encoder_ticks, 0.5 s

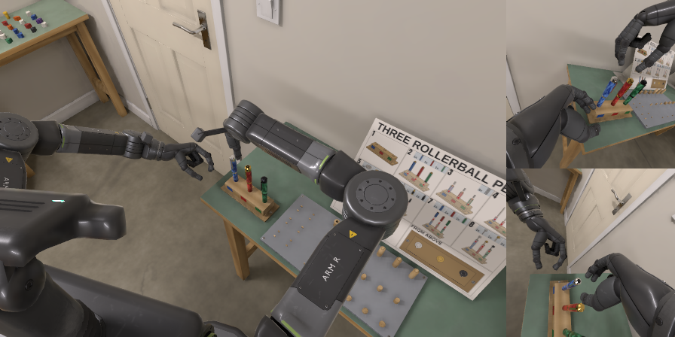R joints 107 26 -96 92 78 -59 40, 557 -13 191, -1 0 -100, 85 52 -1, 30, tips 15 24 125, 23 69 126, 6 69 125, -10 39 65, -22 39 60. L joints 108 35 -143 82 36 34 121, 536 92 81, -34 -75 -57, -91 42 -1, 29, tips 15 -25 125, 24 -69 126, 6 -69 126, -10 -40 66, -21 -39 59. Torso joints 245. Base. Camera 17 -259 868, 57 21 -79, 29 -96 -5
3263,2341,951,3094,2937,1377,2508,30,15,24,125,23,69,126,6,69,125,-10,39,65,-22,39,60,3276,2442,420,2984,2452,2440,3424,29,15,-25,125,24,-69,126,6,-69,126,-10,-40,66,-21,-39,59,245,0,0,2048

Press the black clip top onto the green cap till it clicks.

3209,2309,937,3065,2885,1422,2507,30,15,24,125,23,69,126,6,69,125,-10,40,66,-21,39,60,3277,2443,420,2985,2452,2440,3424,30,15,-25,125,23,-69,126,6,-69,126,-10,-41,66,-21,-40,59,245,0,0,2048
